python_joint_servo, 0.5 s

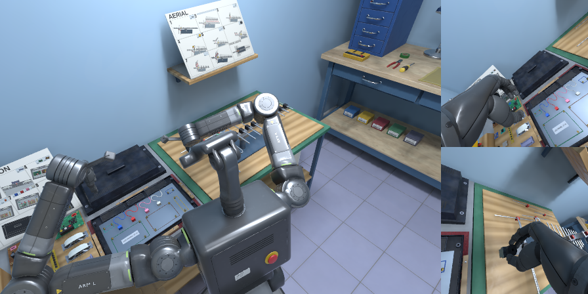R joints 133 16 -105 104 84 -90 109, 502 -30 963, 0 0 -100, 91 -41 0, 19, tips 15 29 124, 24 63 125, 6 64 125, -9 40 58, -21 40 53. L joints 152 80 -84 120 96 -104 45, 365 360 1123, 10 1 -100, -99 -9 -10, 35, tips 15 -22 124, 23 -72 125, 6 -72 125, -10 -40 66, -21 -39 60. Torso joints 170. Base. Camera -329 200 1739, 69 -31 -66, -45 -89 -6
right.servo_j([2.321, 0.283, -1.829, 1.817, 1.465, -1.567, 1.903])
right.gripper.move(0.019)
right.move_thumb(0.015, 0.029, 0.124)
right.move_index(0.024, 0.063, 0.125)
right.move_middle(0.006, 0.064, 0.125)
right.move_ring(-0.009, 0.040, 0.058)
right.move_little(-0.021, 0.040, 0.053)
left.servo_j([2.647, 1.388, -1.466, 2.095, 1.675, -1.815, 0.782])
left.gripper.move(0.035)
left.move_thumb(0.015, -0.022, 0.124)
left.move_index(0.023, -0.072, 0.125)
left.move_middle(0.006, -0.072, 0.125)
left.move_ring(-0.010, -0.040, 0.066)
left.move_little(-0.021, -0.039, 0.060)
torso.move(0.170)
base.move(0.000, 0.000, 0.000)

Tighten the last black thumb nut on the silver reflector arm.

right.servo_j([2.335, 0.236, -1.851, 1.770, 1.519, -1.625, 2.016])
right.gripper.move(0.023)
right.move_thumb(0.015, 0.028, 0.124)
right.move_index(0.024, 0.066, 0.125)
right.move_middle(0.006, 0.065, 0.125)
right.move_ring(-0.010, 0.040, 0.058)
left.servo_j([2.649, 1.385, -1.465, 2.096, 1.677, -1.817, 0.786])
left.move_middle(0.006, -0.071, 0.125)
